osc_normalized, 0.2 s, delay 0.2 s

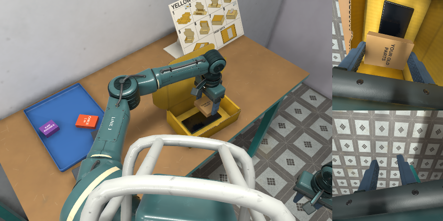R 430 -194 95, 2 0 -100, -2 100 0, 35. L 582 230 112, -1 0 -100, 35 94 0, 78. Base. Camera -32 -23 879, 51 37 -78, 58 -82 -1

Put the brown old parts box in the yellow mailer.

[0.000, 0.000, 0.000, 0.000, 0.000, 0.000, 0.36, 0.025, -0.004, -0.004, 0.002, 0.004, -0.013, -0.30, 0.000, 0.000, 0.000]
